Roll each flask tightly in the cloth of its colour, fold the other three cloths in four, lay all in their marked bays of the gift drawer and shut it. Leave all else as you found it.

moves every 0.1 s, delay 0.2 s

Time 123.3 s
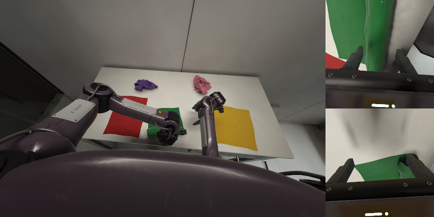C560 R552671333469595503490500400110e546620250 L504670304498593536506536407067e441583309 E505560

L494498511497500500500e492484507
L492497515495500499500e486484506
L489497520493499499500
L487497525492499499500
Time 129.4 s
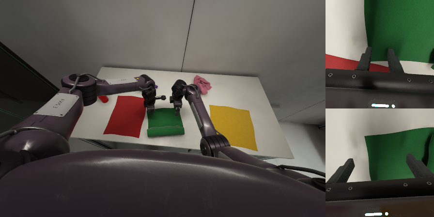C560 R522673351500600500508500400110e551612270 L481683349500600500508500400032e430575311 E505560

R497513503 L500501500
R497515503500501501496 L500502501
R498517502 L501503500499501500500
R499516501501500500496 L501504499
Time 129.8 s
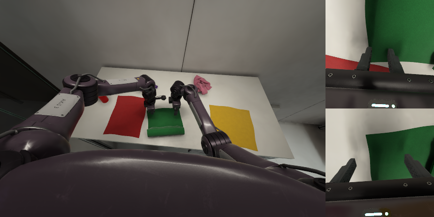C560 R521678353500600500508500400098e552610274 L481684350500600500508500400032e431575310 E505560

R500515499501500500500 L500506499
R500512499500500500496 L500507499
R500508499 L500505499
R500504498501500500496 L500502499
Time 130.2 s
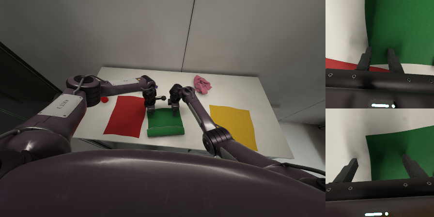C560 R520686354500600500507500400090e553608276 L481687350500600499507499400032e433577310 E505560

R501502498 L500501498
R501500498500500500496
hold
R500498499500500501496
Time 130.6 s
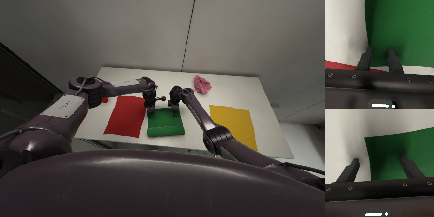C560 R520688354500600500507500400082e553608276 L481688350500600499507499400032e434577310 E505560

R500499499
R500499498500500500496
hold
R500499498500500500496
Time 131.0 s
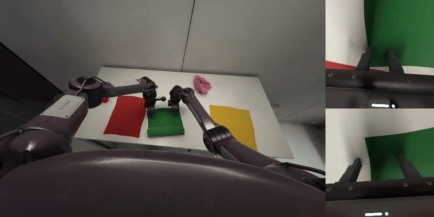C560 R520688354500600500507500400074e553608276 L481688350500600499507499400032e434577310 E505560

hold
R500499499500500500496 L501498498
hold
R501499498500500500496 L500499499
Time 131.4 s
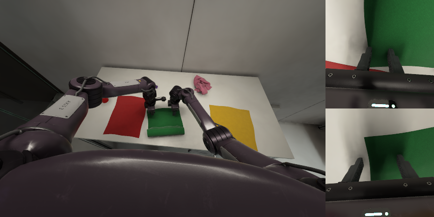C560 R520688354500600500507500400066e553608276 L481688350500600499507499400032e434577310 E505560

R501499498
R501499498500500500496
hold
R500499499501500500496
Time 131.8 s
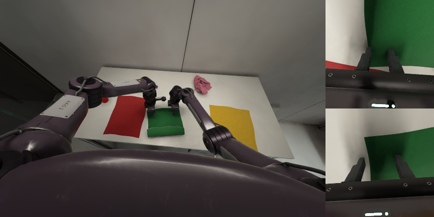C560 R520688354500600500507500400058e553608276 L481688350500600499507499400032e434577310 E505560

hold
R501499498500500500496
hold
R500498499500500500496
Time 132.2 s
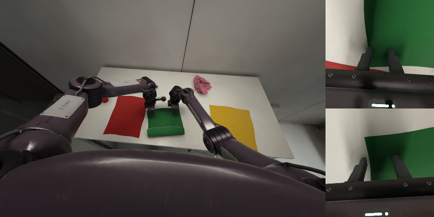C560 R520688354500600500507500400050e553608276 L481688350500600499507499400032e434577310 E505560

hold
R500499498500500500496
hold
R501499498500500500496
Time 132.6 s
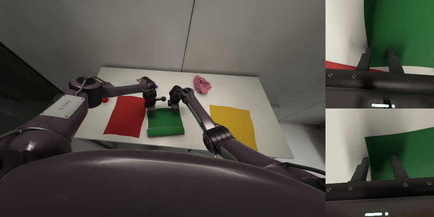C560 R520688354500600500507500400042e553608276 L481688350500600499507499400032e434577310 E505560

hold
R501499498500500500496
hold
R501500498
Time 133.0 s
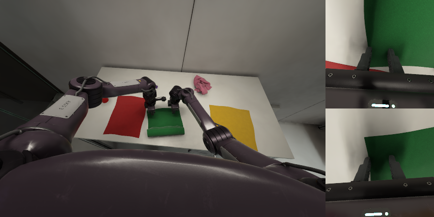C560 R520688354500600500507500400034e553608276 L481688350500600499507499400032e434577310 E505560

hold
hold
hold
R500501498500500500497 L500501498
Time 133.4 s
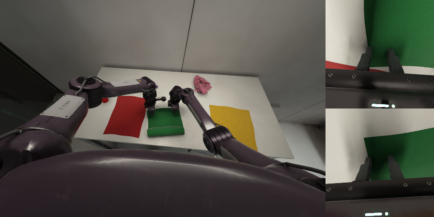C560 R520688354500600500508500400034e553608276 L481688350500600499507499400032e434577310 E505560

R500502498500500500497 L500502498
R500503499 L500502499
R501503499500500501497 L500502499
R501504498
R501504498500500500500 L500502499
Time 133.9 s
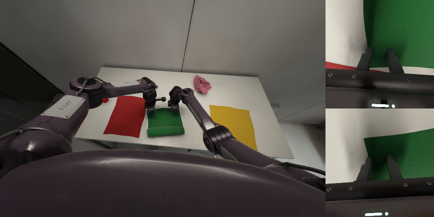C560 R520689354500600500507500400031e553608277 L481689351500600499507499400032e434578310 E505560

R501503498
L500503499500500500500
hold
hold
R501503498500500500496 L500503498500500500496
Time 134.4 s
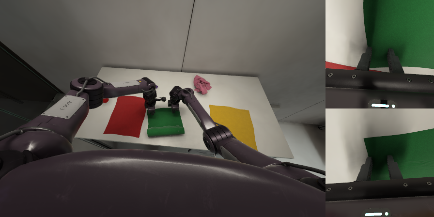C560 R520689355500600500507500400031e553608278 L481689351500600500507500400032e434578311 E505560

R501503497 L500502498
R501502495 L500502496
R501502494 L500502495
R501503494 L500502494499500500496
R501503494500500500496 L500502494499500500496
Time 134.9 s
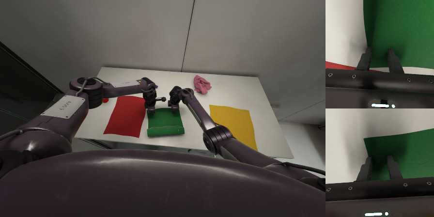C560 R520689354500600500507500400027e554609276 L481689350500600500507500400028e433578310 E505560

R501503493 L500502494500500500496
R501503494499500500496 L500502495500500501496
R501504494 L500502495499500501496
R501504494500500500496 L500502495499500500496
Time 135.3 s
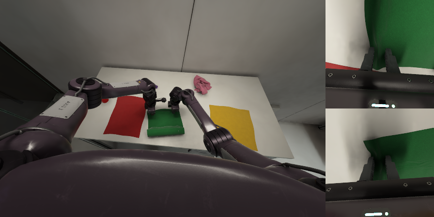C560 R520689352500600500507500400019e554609275 L481689349500600500507500400021e433578310 E505560

R502504493 L500502494500500500496
R502504494499500500496 L499502495500500500496
L499502496499500500496
R501504496500500500497 L499502498499500500497
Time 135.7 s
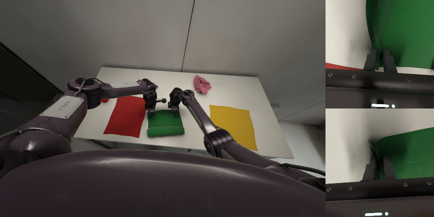C560 R520689351500600501507501400011e554610274 L482689347500600500507500400013e432578310 E505560

R501503496 L499503498500500500497
R501503497499500500497
L499503498499500501497
hold
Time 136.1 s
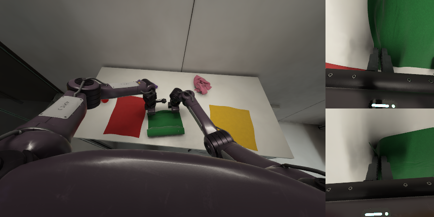C560 R520689351500600501507501400002e554610274 L481689347500600500507500400006e432578310 E505560

L499503498500500500500
hold
hold
Re498500499 L499503498499500501505
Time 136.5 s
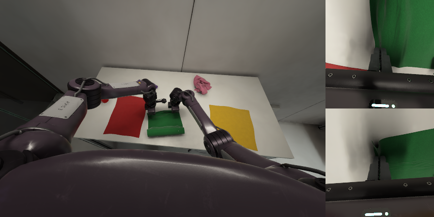C560 R520689351500600500507500400002e554610274 L481689348500600500507500400002e432578310 E505560

Re495503494
Re493505492 L499503497500500500500
Re493504492
Re493503493 L499503498
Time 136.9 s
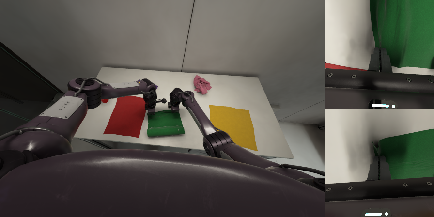C560 R520689351499600500507500400002e552612271 L481689348500600500507500400002e432578310 E505560

Re493502494
R502503498e493502495 L499502498
R502501497500500499500e496501498 L499501498
R502498497 L499498497
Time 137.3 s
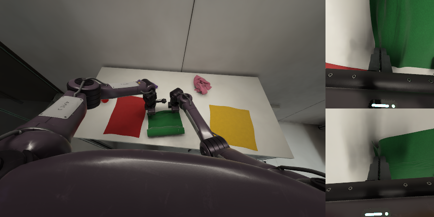C560 R520689351499600500507500400002e549614267 L482689348500600500507500400002e432578310 E505560

R502493497 L499493497
R502487496 L500487497
R502482495 L499482495
R501480493 L499479493
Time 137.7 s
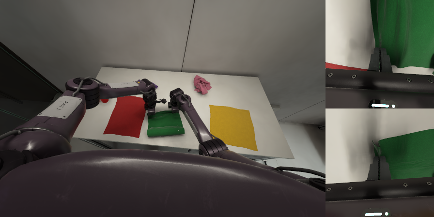C560 R521687350500600500507500400002e549615264 L482687346500600500507500400002e430577309 E505560

R501479492 L499479493
R502479492 L500480492
R502480490 L500480490
R502480489 L501480489
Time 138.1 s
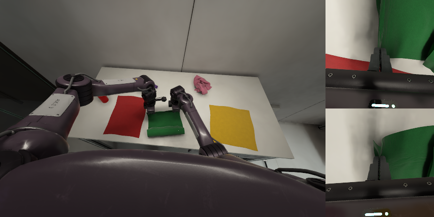C560 R521678347500600500507500400002e549617261 L481678344500600500507500400002e425573310 E505560

R502481487 L501481487
R502482486 L501482486
R502482485 L500483486
R502483485 L501484485
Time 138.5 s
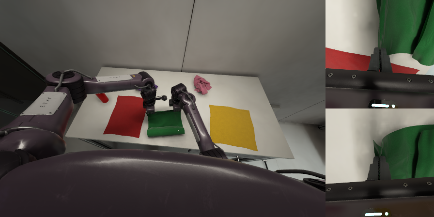C560 R521669343500600500507500400002e548619255 L482670339500600500507500400002e421570310 E505560

R502484484 L501485483
R502485483 L501486482e496491501
R502487481 L501487481e498486503
R502489479 L501489480e499487503
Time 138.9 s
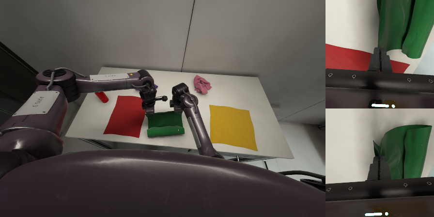C560 R522662336500600500507500400002e547620249 L482663333500600500507500400002e417567309 E505560

R503491478e505503486 L502491479e499492502
R503492478 L502492479e500491502
R503494478 L502493478e501491502
R502495478 L501495478e500494501
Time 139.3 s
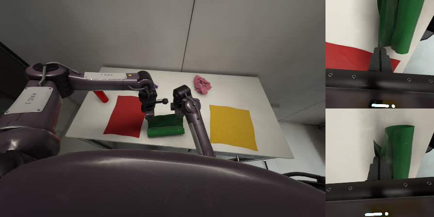C560 R523657327500600500507500400002e549622241 L483658325500600500507500400002e416562310 E505560

R502497477 L501498478e500499500
R502500477 L501500477e501502500
R502502477 L502502477
R503504477 L502503478
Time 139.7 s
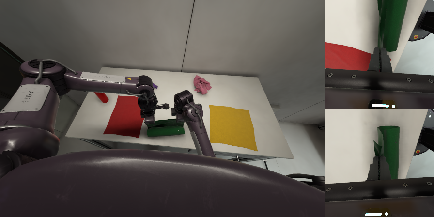C560 R523656318500600500507500400002e551623233 L483657315500600500507500400002e415561310 E505560

R503506478 L502505478
R502508479 L502507479
R502510480 L502509480
R502512481 L501512481
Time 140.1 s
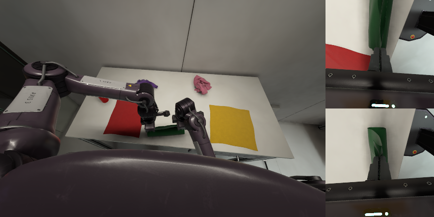C560 R524658309500600500507500400002e554622224 L484658306500600500507500400002e416563310 E505560

R502515482 L501514483
R502516484 L501515485
R502518488 L501517488
R501520490 L500519490
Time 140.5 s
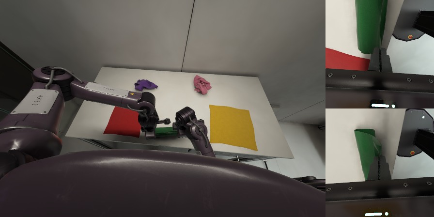C560 R524664301500600500507500400002e558621217 L485664299500600500507500400002e418568310 E505560

R501522492 L500520493
R501522495 L500520495
R501521498 L500520499
R500520501 L499519502
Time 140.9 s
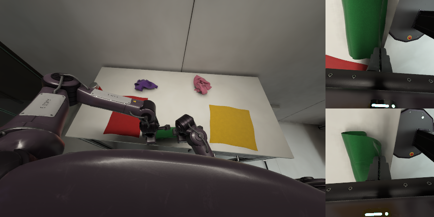C560 R525673297500600500507500400002e562621215 L485673295500600500507500400002e419574309 E505560

R500517504 L499516503
R500513505 L499511504
R500508503 L499507503
R501504502 L500504502
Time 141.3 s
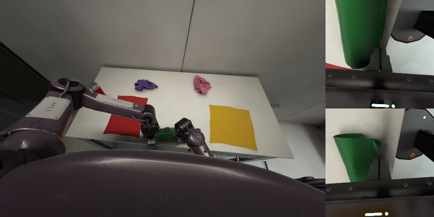C560 R524681298500600500507500400002e563621217 L485680296500600500507500400002e420577307 E505560

hold
hold
hold
R500500499500500500520 L500500499500500500520
